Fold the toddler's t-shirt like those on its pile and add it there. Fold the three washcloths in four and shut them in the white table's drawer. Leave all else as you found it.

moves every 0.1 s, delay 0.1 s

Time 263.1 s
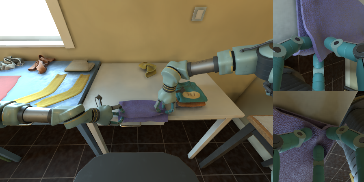C542 R539620347499600500483499402026t500481647i519511647m481511647e592529312 L480620337559564549549423541021t500519647i516491647m484491647e379564293 E500541

R500499497t500507497i491494496m510494496 L500499498
R500499496t500507497i490494496 Lt500505500i504498500m496497500
R501499496t500499499i498499498m502499498
R501499495t500488502i510506502m490506502 L501498498t500504500
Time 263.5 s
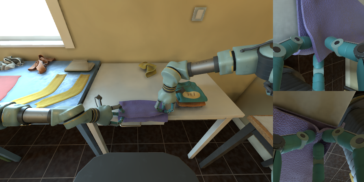C542 R537620346499600500483499401011t500487644i511506644m489506644e591530312 L478620337558564550549423542024t500521647i517490647m483490647e378566292 E500541

R501499495t500484503i515509503m485509503 L500498498t500501500
R500499495
R500499495i508505502m492505502 L499497498
R500499495i506503501m497502501 L499497497
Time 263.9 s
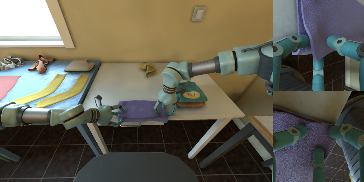C542 R537620345499600500483499401040t500472647i524514646m476514646e591530312 L478620337558564550549423542030t500523647i520489647m480488647e378566292 E500541

R501499495i502501500 L498496497
R501498495 L498496497t500505500i505497500m495498500
R501497496 L498496497
R500495496i499500500 L497496496
